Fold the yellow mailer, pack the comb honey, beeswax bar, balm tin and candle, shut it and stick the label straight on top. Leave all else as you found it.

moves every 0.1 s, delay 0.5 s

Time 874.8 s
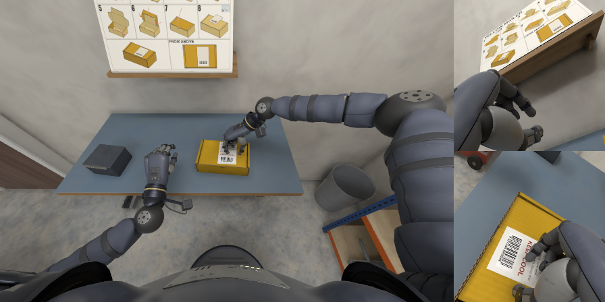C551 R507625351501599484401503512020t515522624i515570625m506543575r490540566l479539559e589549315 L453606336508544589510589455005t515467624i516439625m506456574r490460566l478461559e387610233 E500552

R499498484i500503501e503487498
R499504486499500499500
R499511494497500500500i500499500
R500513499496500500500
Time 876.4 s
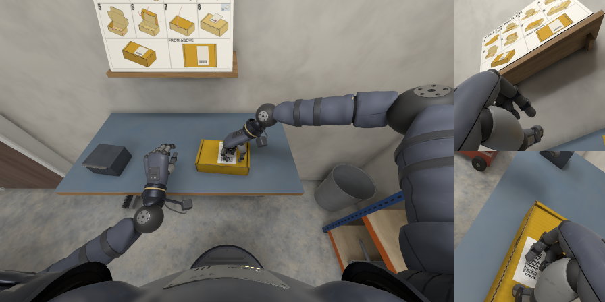C551 R506625342501599483401502512020t515522624i516570625m506543575r490540566l479539559e593546314 L453605336508544589510589455005t515467624i516439625m506456574r490460566l478461559e387610234 E500552

Re500490499
R500498500i500499500
hold
hold
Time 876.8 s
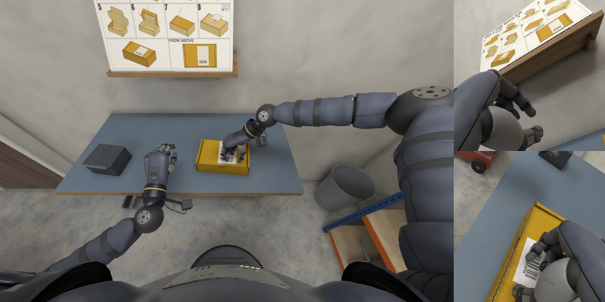C551 R506624341502599487401504512021t515522624i515573625m506543575r490540566l479539559e593544313 L453605336508544589510589455005t515467624i516439625m506456574r490460566l478461559e387610233 E500552

hold
R505487498505500500500
R513475497510500500500
R525475495511500500500
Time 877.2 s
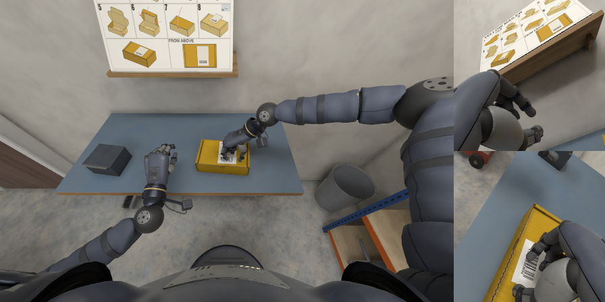C551 R506623341502599489401504512021t515522624i515573626m506543575r490540566l479539559e593541313 L453605336508544589510589455005t515467624i516439625m506456574r490460566l478461559e387610233 E500552

R536482494509500499500e531484476
R544488495506500499500e534489472
R546491496504500499500
R546493495503500499500
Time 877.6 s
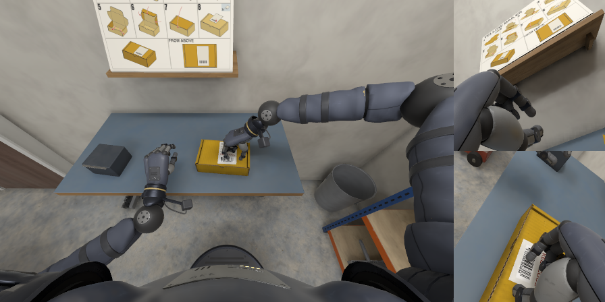C551 R510616341503600498401503512021t515522624i515573626m506543575r490540566l479539559e597536310 L453605336508544589510589455005t515467624i516439625m506456574r490460566l478461559e387610233 E500552

R542495495502500500500
R525498497501500500500
R508500499
R499500501
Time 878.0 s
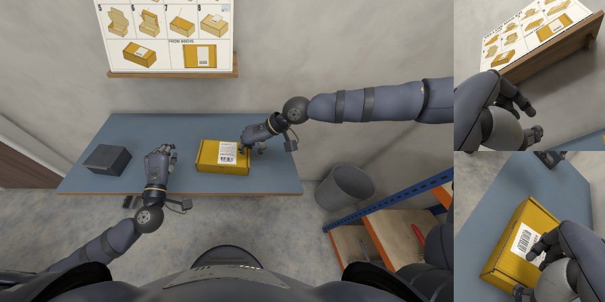C551 R527611339503600507401503512021t515522624i515573626m506543575r490540566l479539559e612531298 L453606336508544589510589455005t515467624i516439625m506456574r490460566l478461559e387610233 E500552

hold
hold
hold
R501500500
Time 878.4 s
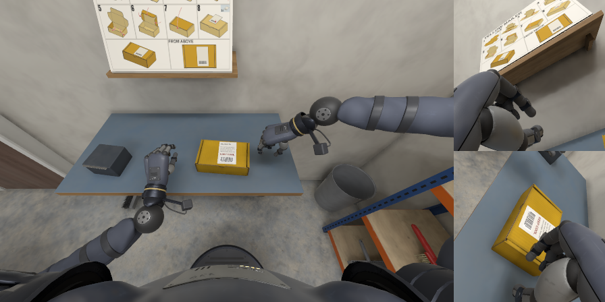C551 R538610338503599510401502513021t515522624i515573626m506543575r490540566l479539559e620534289 L453605336508544589509589455005t515467624i516439625m506456574r490460566l478461559e387610233 E500552

R501500500
hold
hold
hold
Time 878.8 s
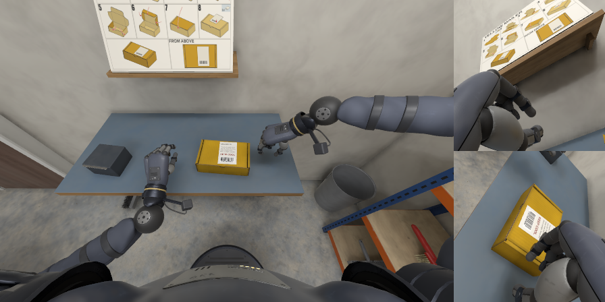C551 R538610338504600509401502513021t515522624i515573626m506543575r490540566l479539559e620534289 L453606336508544589510589455005t515467624i516439625m506456574r490460566l478461559e387610233 E500552

hold
hold
hold
hold
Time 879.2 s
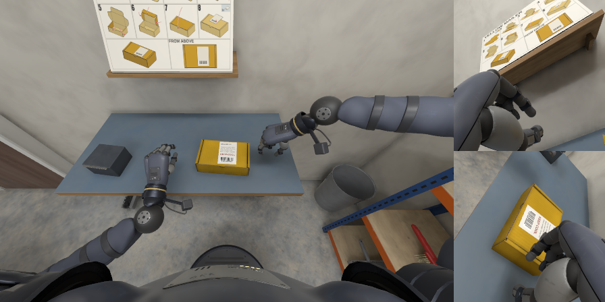C551 R539610338504600509401503513021t515522624i515573626m506543575r490540566l479539559e621534288 L453606336508544589510589455005t515467624i516439625m506456574r490460566l478461559e387610233 E500552

hold
hold
hold
hold
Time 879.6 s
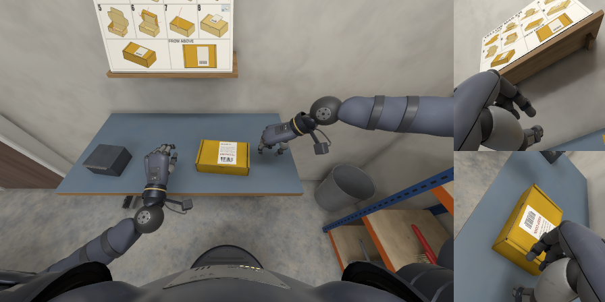C551 R539610338504600509401503513021t515522624i515573626m506543575r490540566l479539559e621534288 L453606336508544589510589455005t515467624i516439625m506456574r490460566l478461559e387610233 E500552

hold
hold
hold
hold
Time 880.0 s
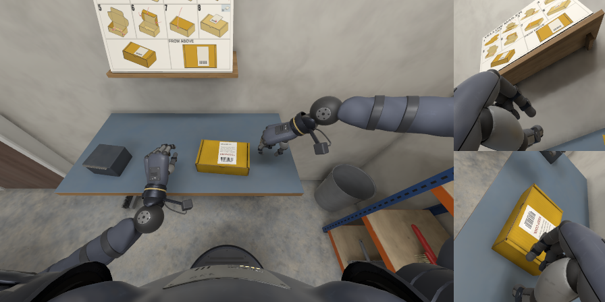C551 R539610338504600509401503513021t515522624i515573626m506543575r490540566l479539559e621534288 L453606336508544589510589455005t515467624i516439625m506456574r490460566l478461559e387610233 E500552

done
